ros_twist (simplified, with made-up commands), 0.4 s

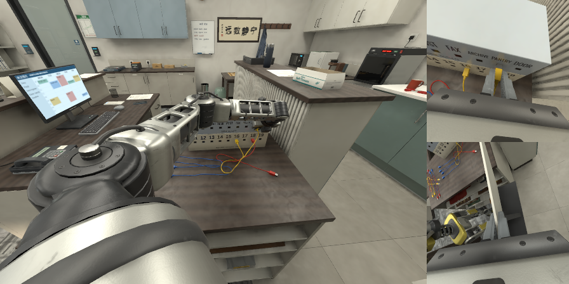R 451 -324 330, 4 58 -81, 77 -54 -35, 4. L 627 458 150, 35 61 -70, 87 -50 0, 14. Base. Head 55 35. Camera 90 72 499, 47 67 -57, 82 -57 0

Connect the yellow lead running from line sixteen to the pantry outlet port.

right_twist: {linear: {x: 0.000, y: 0.000, z: 0.000}, angular: {x: 0.00, y: 0.00, z: 0.00}}
right_gripper: {position: 0.000}
left_twist: {linear: {x: 0.012, y: 0.022, z: 0.000}, angular: {x: 0.00, y: 0.00, z: 0.00}}
left_gripper: {position: 0.000}
cmd_vel: {linear: {x: -0.001, y: -0.001}, angular: {z: -0.001}}
head: {pan: 0.00, tilt: 0.00}
